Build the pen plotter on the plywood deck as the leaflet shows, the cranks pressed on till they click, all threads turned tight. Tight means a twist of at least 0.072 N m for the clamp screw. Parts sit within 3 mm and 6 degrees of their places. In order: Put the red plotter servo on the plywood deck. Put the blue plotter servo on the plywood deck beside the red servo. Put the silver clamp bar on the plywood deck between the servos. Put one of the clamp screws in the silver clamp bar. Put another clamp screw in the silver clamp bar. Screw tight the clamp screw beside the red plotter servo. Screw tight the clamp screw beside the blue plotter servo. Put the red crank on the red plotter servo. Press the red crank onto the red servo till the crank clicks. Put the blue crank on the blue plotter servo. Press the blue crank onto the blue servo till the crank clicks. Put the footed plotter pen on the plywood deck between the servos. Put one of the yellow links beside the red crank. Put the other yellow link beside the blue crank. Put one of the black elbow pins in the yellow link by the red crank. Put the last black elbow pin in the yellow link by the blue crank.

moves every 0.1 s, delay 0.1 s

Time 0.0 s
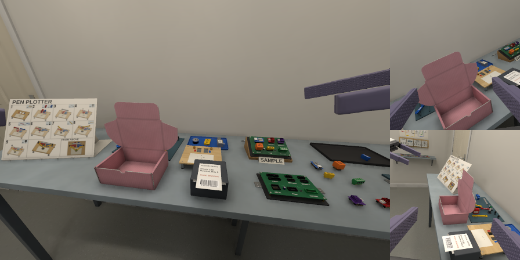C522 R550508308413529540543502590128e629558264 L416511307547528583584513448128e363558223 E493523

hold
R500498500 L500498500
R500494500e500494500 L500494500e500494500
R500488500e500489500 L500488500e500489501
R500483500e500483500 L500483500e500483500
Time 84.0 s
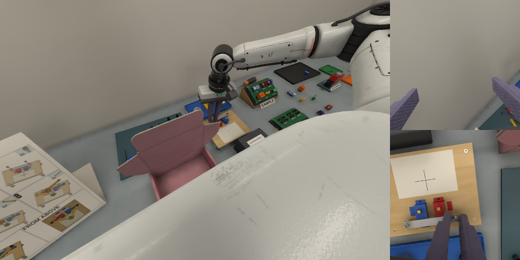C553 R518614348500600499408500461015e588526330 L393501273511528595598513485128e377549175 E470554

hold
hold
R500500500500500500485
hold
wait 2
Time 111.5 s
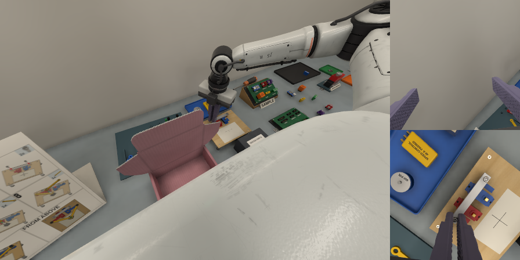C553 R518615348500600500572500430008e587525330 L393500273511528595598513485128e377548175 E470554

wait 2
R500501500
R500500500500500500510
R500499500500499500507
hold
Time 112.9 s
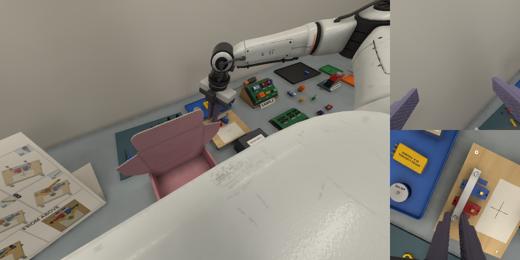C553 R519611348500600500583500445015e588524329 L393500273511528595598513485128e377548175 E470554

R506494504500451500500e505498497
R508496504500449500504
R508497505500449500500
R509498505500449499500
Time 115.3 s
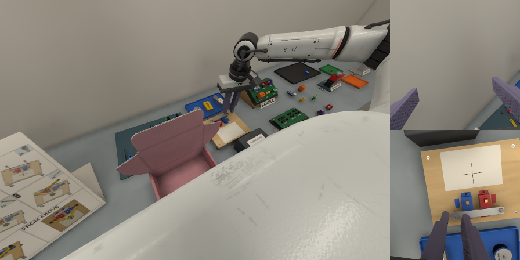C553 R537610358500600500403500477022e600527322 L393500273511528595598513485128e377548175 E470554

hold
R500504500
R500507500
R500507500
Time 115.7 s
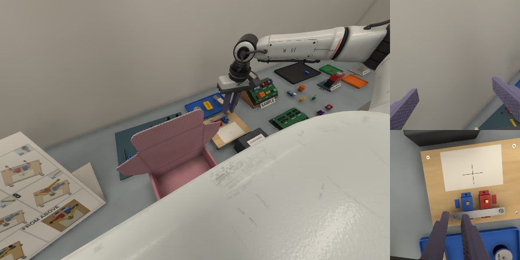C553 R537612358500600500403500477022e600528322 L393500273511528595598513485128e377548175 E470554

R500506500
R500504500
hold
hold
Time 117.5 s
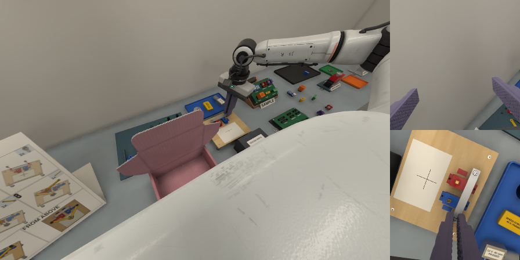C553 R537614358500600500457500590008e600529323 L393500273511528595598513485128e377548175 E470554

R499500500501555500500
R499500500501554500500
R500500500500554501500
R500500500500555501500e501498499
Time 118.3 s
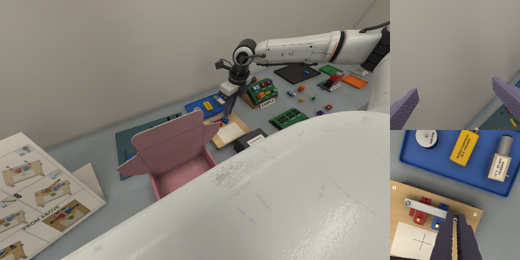C553 R537614358500600500588500547008e600529322 L393501273511528595598513485128e377549175 E470554

R500500500500555500500e498497501
R500500500500555500500
R500500500500554500500
R500500500500554501500
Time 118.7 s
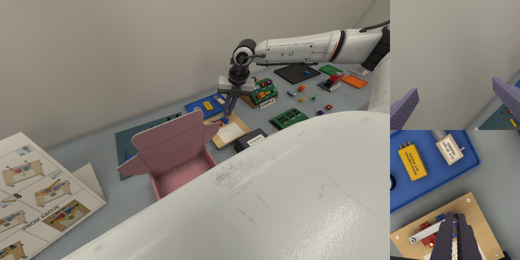C553 R537614358500600500594500467008e600528323 L393501273511528595598513485128e377548175 E470554

R500500500500555500500
R500500500500555500500e498498501
R500500500500542500500
R500500500500520500500
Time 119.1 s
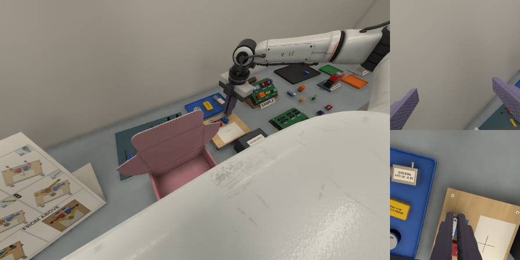C553 R537614358500600500547500412008e600528323 L393500273511528595598513485128e377548175 E470554

hold
R500500500500501500500
hold
hold
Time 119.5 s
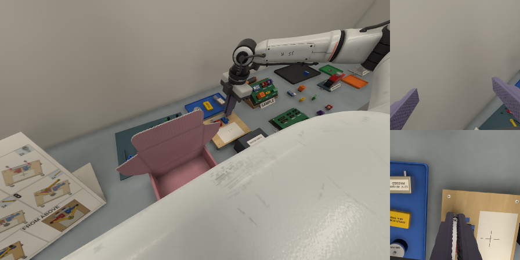C553 R537614358500600500542500409008e600528323 L393500273511528595598513485128e377548175 E470554

R500500500500500500510
R500500500500500500507
hold
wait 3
R500500500500487500500
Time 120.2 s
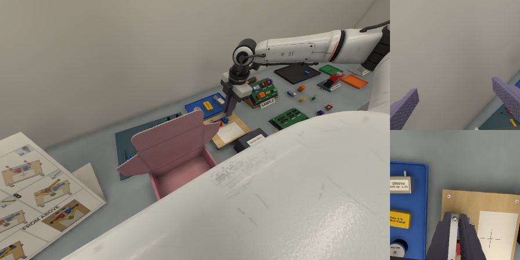C553 R537614358500600500542500409015e600528323 L393500273511528595598513485128e377548175 E470554

R500500500500466500500
R500500500500451500500
R500499501500446500500e500499500
R500500500500445500500
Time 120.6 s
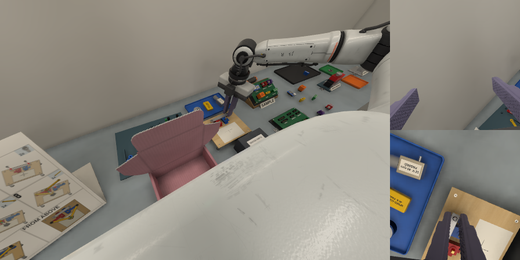C553 R537614358500600500588500452015e600529323 L393500273511528595598513485128e377548175 E470554

R500500500500445500500
R500500500500446500500e501499499
R500500500500446500500
R499500500500445500500
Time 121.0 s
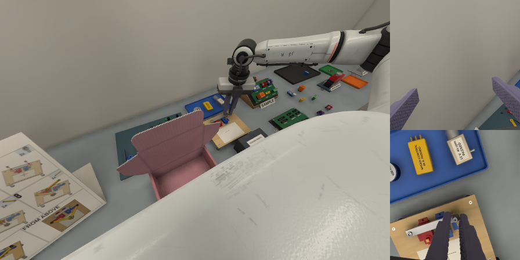C553 R537614358500600500598500522015e600528322 L393500273511528595598513485128e377548175 E470554

R500500500500445500500
R500500500500446500500e500498500
R500500500500446500500
R500500500500445500500
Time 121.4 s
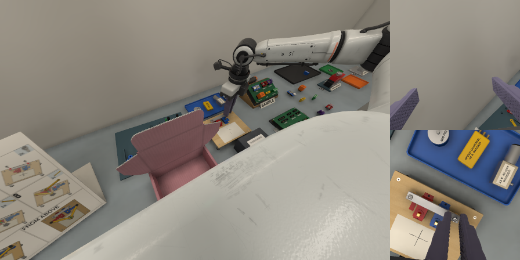C553 R537614358500600500551500586015e600528323 L393500273511528595598513485128e377549175 E470554

R500500500500445500500
R500500500500446500500e501498499
R500500500500446500500
R500500500500445499500
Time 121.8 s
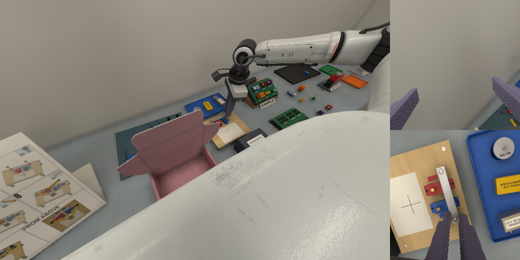C553 R537614358500600500472500596015e600528322 L393500273511528595598513485128e377548175 E470554

R501500500500445499500
R500500500500445500500
R500500500500446500500e500499500
R500500500500446500500
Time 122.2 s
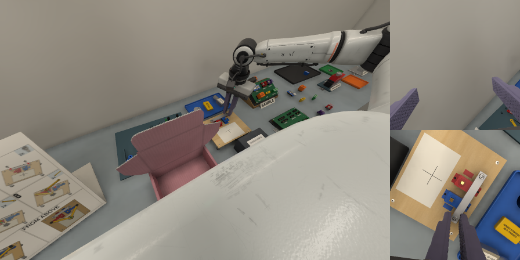C553 R537614358500600500410500544015e600529322 L393500273511528595598513485128e377548175 E470554

R500500500500445500500
R500501500500458499500
R500500500500480499500
hold
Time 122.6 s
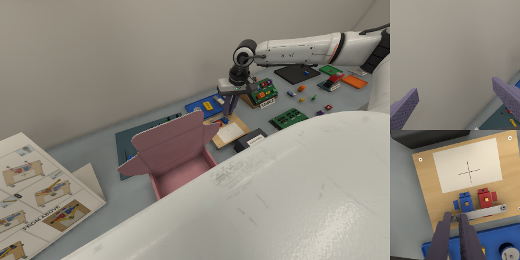C553 R537614358500600500403500477015e600529322 L393501273511528595598513485128e377549175 E470554

hold
R500500500500500500485
hold
hold
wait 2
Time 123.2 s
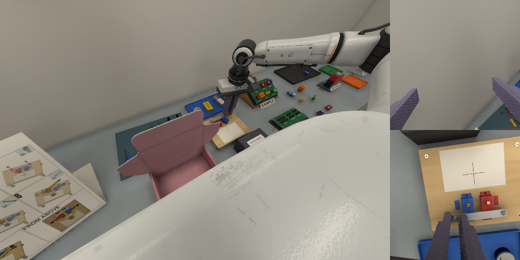C553 R537614358500600500403500477008e600529323 L393501273511528595598513485128e377549175 E470554

hold
R500500500500504500500
R500500500500523501500e499497500
R500500500500543501500
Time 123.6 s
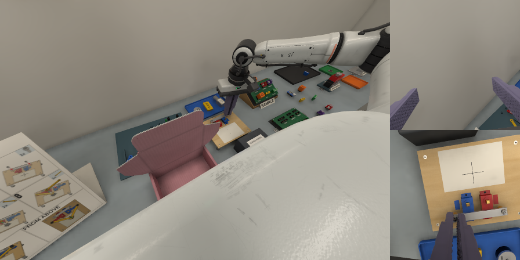C553 R537614358500600500400500500007e600529322 L393501273511528595598513485128e377548175 E470554

R500500500500552500500
R500500500500554500500
R500500500500555500500
R500500500500555501500e501498499
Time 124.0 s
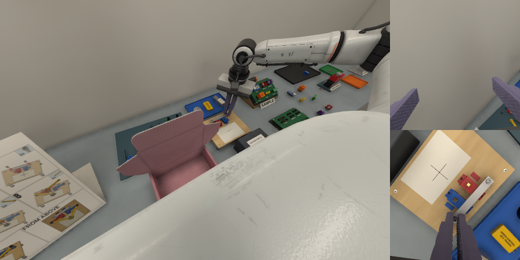C553 R537614358500600500432500573007e600529323 L393500273511528595598513485128e377548175 E470554

R500500500500554501500
R500500500500554500500
R500500500500555500500
R500501500501555500500e501498499
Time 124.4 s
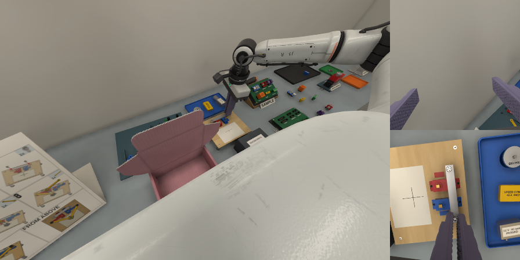C553 R537614358500600500496500600007e600529322 L393500273511528595598513485128e377548175 E470554

R500501500501554500500
R500501500500554500500
R500501500500555500500
R500501500500555500500e500498500
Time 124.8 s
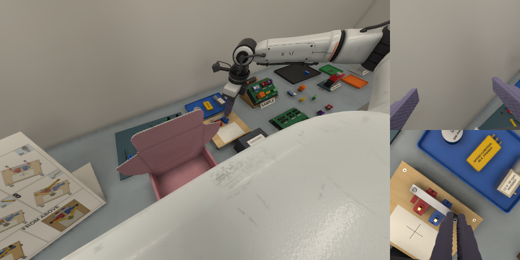C553 R537614358500600500570500571007e600528323 L393500273511528595598513485128e377548175 E470554

R500501500500554500500
R500501500500554500500
R500501500501555500500
R500501500501555500500
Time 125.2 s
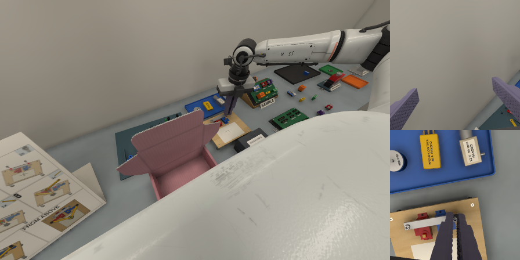C553 R537614358500600500600500497007e600529323 L393500273511528595598513485128e377548175 E470554

R500501500500555500500e500499500
R500501500500555501500
R500501500500554500500
R500501500500550500510e500498500
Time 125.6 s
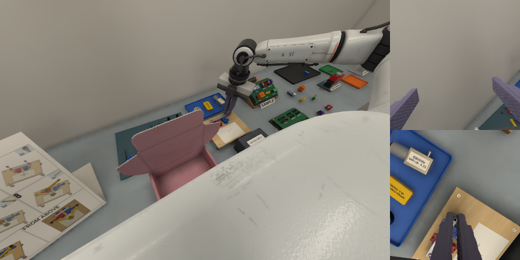C553 R537614358500600500559500419007e600529322 L393500273511528595598513485128e377548175 E470554

R500501500500532500508
R500501500500512500500
hold
R500500501500496500500
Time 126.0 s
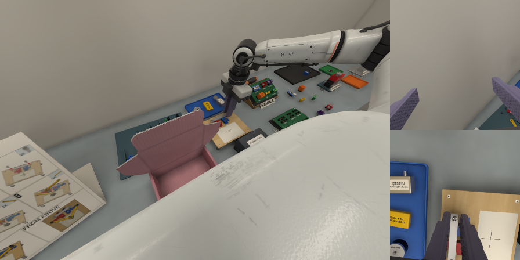C553 R537614358500600500543500409015e600528322 L393500273511528595598513485128e377548175 E470554

R500500500500477500500
R500500500500456500500
R500500500500447500500
R500499500500446500500e498498501
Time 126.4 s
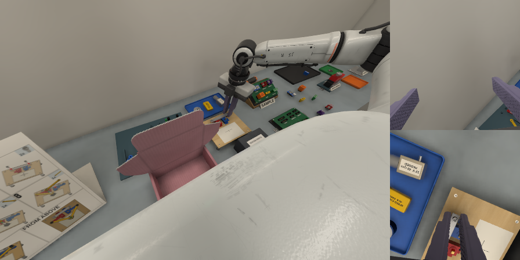C553 R537614358500600500583500444015e600529322 L393500273511528595598513485128e377548175 E470554

R500500500500445500500
R500500501500445500500
R500500500500446499500
R500500500500446500500
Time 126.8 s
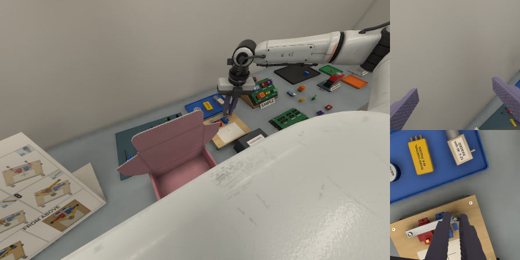C553 R537614358500600500598500522015e600529323 L393501273511528595598513485128e377549175 E470554

R500500500500445500500e501498499
R500500500500445500500
R499500500500445500500
R500500500500446500500
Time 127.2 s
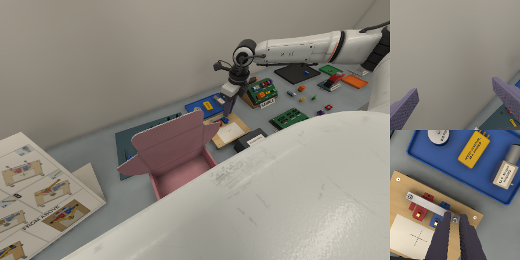C553 R536614358500600500550500587015e600529323 L393500273511528595598513485128e377548175 E470554

R501500500500446500500e501498499
R500500500500445500500
R499500500500445499500
R500500500500446499500
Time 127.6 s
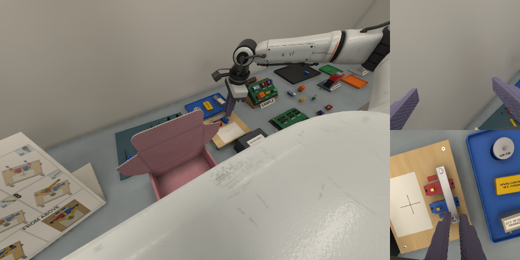C553 R537614358500600500471500596015e600529323 L393500273511528595598513485128e377548175 E470554

R500500500500446500500
R501500500500445500500e501498499
R500500500500445500500
R500500500500446499500
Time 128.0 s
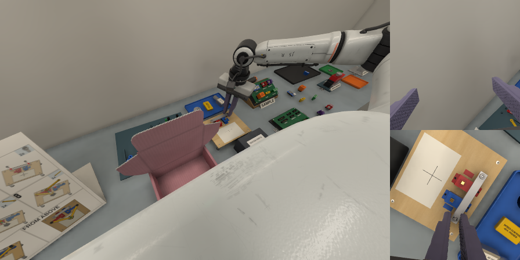C553 R536614358499600500410499544015e600528322 L393500273511528595598513485128e377548175 E470554

R500500500500446499500
R500500500500449500500
R500500500500468500500
R500500500
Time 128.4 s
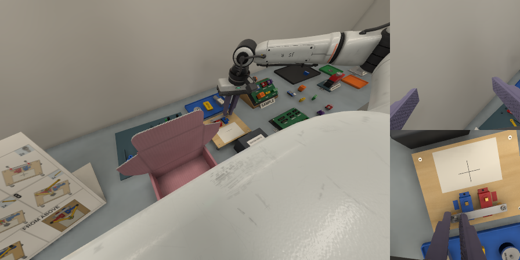C553 R537614358500600500403500477015e600529322 L393500273511528595598513485128e377548175 E470554

R500500500500498500500
hold
hold
R500500500500500500485
hold
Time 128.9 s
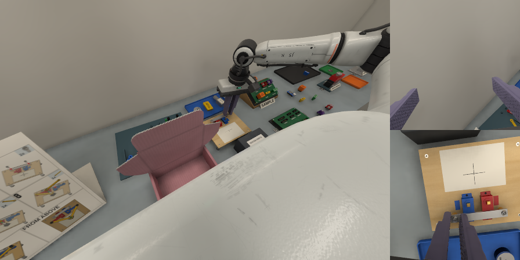C553 R537614358500600500403500476015e600529322 L393500273511528595598513485128e377548175 E470554

hold
hold
hold
hold
R500500500500504500500
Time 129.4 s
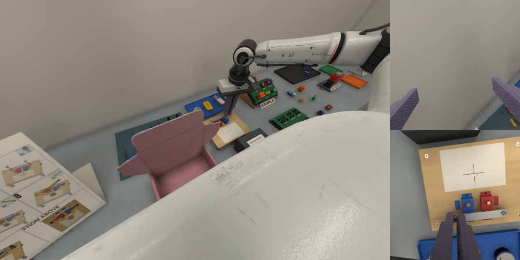C553 R537614358500600500403500477008e600529322 L393500273511528595598513485128e377548175 E470554

R500500500500523500500e498496501
R500500500500543500500
R500500500500553500500
R500500500500555500500
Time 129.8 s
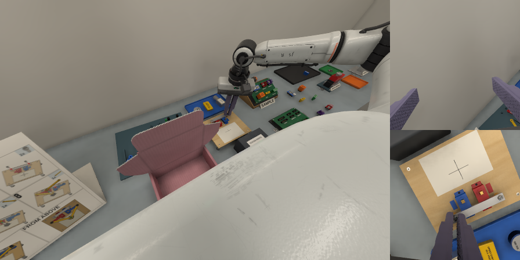C553 R537614358500600500405500530008e600529322 L393501273511528595598513485128e377549175 E470554

R500500500500555500500
R500500500500554501500e499497500
R500500500500554501500
R499500500500555500500
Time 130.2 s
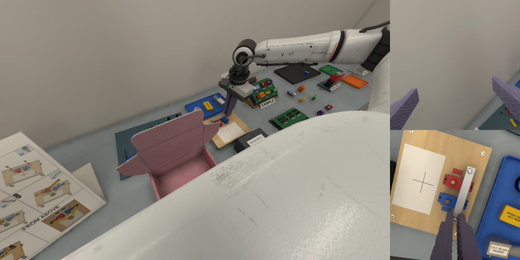C553 R537614358500600500466500594008e600528323 L393500273511528595598513485128e377548175 E470554

R499500500500555500500
R499500500500554501500
R500500500501554501500e501499499
R500500500501555500500
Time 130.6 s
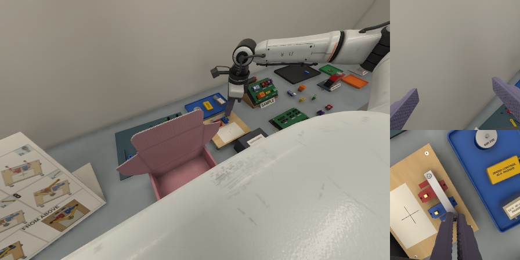C553 R537614358500600500536500593008e600528322 L393500273511528595598513485128e377548175 E470554

R500500500500555500500
R499500500500554500500
R499500500500554501500e501498499
R500501500500555501500
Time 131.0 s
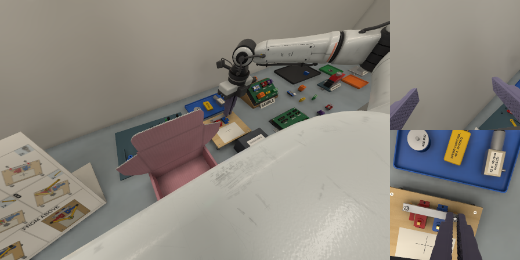C553 R537614358500600500593500537008e600528323 L393500273511528595598513485128e377548175 E470554

R500501501500555500500
R500501501500555500500
R500501501500554500500e500498500
R500501500501554500500
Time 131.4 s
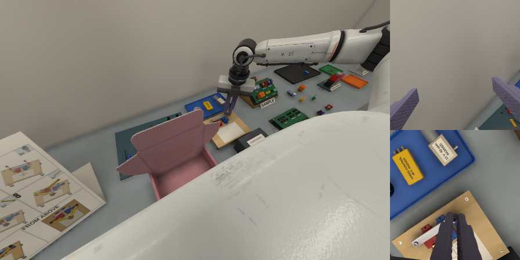C553 R537614358500600500586500449008e600528323 L393500273511528595598513485128e377548175 E470554

R500501500501555500500
R500501500500551500510
R500501500499532500507
hold
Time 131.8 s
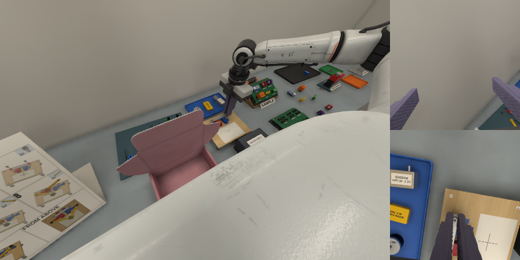C553 R537614358500600500544500410008e600529323 L393500273511528595598513485128e377548175 E470554

R500501500500502500500
hold
hold
R500499500500496500500
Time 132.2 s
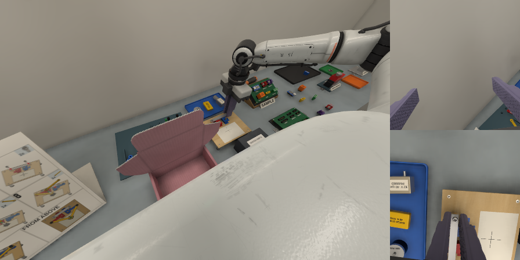C553 R537615358500600500542500409015e600529323 L393500273511528595598513485128e377548175 E470554

R500499500500477500500
R500500500500456500500e501497499
R500501500500447500500
R500500501500446500500
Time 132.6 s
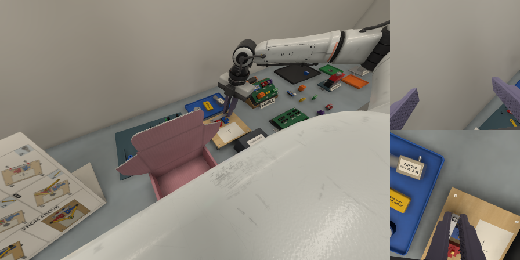C553 R536614358500600500583500444015e600528323 L393500273511528595598513485128e377548175 E470554

R500500500500446500500
R500500500500445500500
R500499500500445500500e498497501
R500500500500446500500
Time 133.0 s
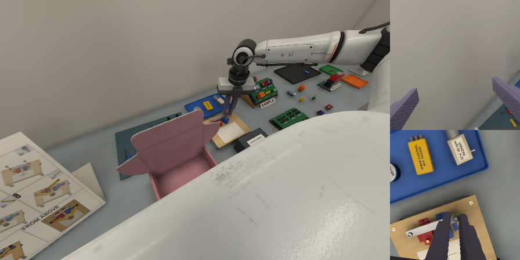C553 R537614358500600500595500532015e600528323 L393500273511528595598513485128e377548175 E470554

R500500500500446500500
R501501500500445499500
R500500500500445500500
R499500500500445500500e500499500
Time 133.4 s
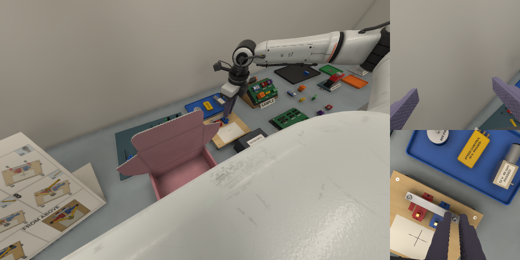C553 R537615358500600500541500591015e600529323 L393500273511528595598513485128e377548175 E470554

R500500500500446500500
R500500500500446500500
R501500500500445500500
R500500500500445500500e499497500
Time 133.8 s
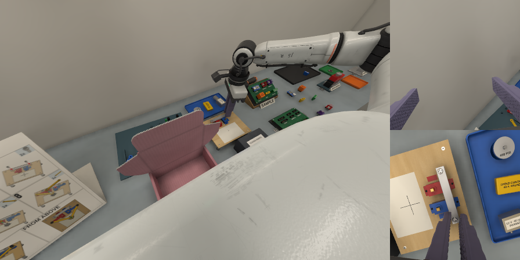C553 R537615358500600500471500596015e600529322 L393501273511528595598513485128e377549175 E470554

R500500500500446499500
R500499500500446499500
R500500500500445500500
R500501500500445500500
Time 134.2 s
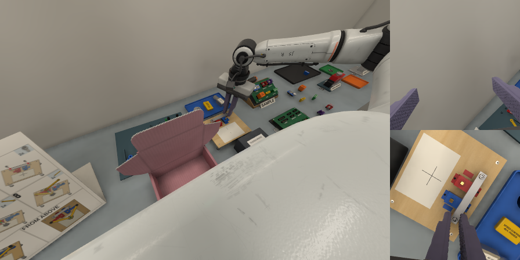C553 R537614358500600500406500535015e600528322 L393500273511528595598513485128e377548175 E470554

R500500500500445499500
R500500500500449499500e498496501
R500500500500468500500
hold
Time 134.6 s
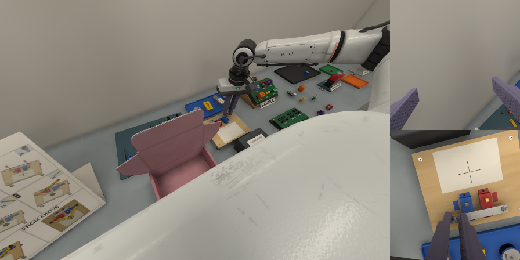C553 R537614358500600500402500478015e600528322 L393500273511528595598513485128e377548175 E470554

hold
hold
R500500500500500500485
hold
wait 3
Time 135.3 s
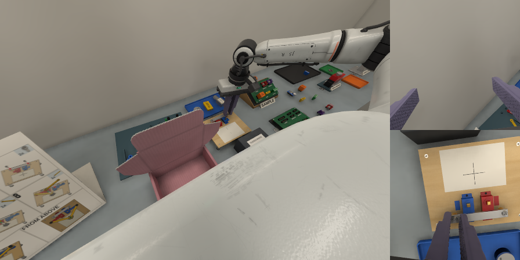C553 R537614358500600500403500477008e600528322 L393500273511528595598513485128e377548175 E470554

hold
R500500500500512500500
R500500500500534500500
R500500500500549500500
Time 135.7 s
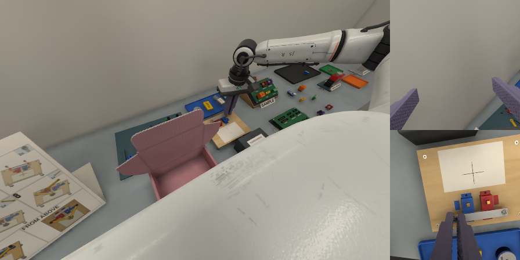C553 R537614358500600500400500500008e600528322 L393500273511528595598513485128e377548175 E470554

R500500500500554500500
R500500500500555500500
R500500500500555501500e500499500
R500500500500554501500
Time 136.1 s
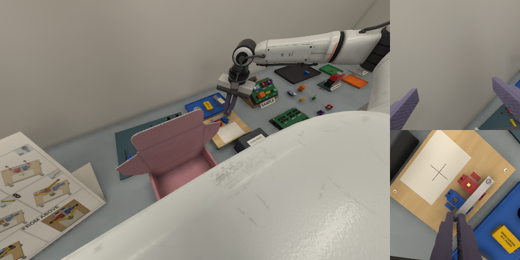C553 R537614358501600500424500565008e600529323 L393500273511528595598513485128e377548175 E470554

R500500500500554501500
R500500500500555500500e500500500
R500500500500555500500
R500500500500555500500
